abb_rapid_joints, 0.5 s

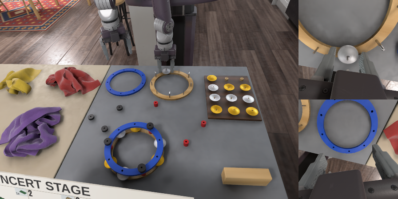R joints 9 27 35 119 -12 -2 -22, 314 -227 150, 0 1 -100, 43 -90 -1, 94. L joints -46 54 35 97 3 -6 44, 265 -25 27, 0 0 -100, 1 -100 0, 49. Torso joints 798. Base. Camera 1015 57 592, -68 -17 -71, -14 98 -10
T_ROB_R: MoveAbsJ [8.7,27.2,35.1,119.3,-12.0,-1.6,-22.5], vmax, fine, tool0;
T_ROB_R: g_MoveTo 94.0;
T_ROB_L: MoveAbsJ [-46.4,53.9,34.7,97.1,3.1,-5.9,44.1], vmax, fine, tool0;
T_ROB_L: g_MoveTo 49.1;
Set_torso [798.3];
Set_base [0.0,0.0,0.0];

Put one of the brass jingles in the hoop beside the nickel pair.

T_ROB_L: MoveAbsJ [-45.9,49.9,34.6,100.4,3.3,-5.1,43.3], vmax, fine, tool0;
Set_base [-0.2,-0.1,0.0];
